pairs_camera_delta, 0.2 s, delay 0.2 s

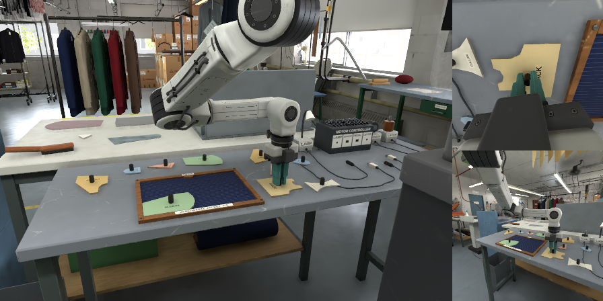R 170 95 971, 0 94 33, -90 15 -42, 14. Base. Camera 1295, 1 -94 -33

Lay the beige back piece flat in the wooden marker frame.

position x=-21 y=-34 z=-12 rotation rx=+0.0 ry=-6.4 rz=-2.3 grip=-14 | base forward=+0 left=+0 turn_left=+0.0
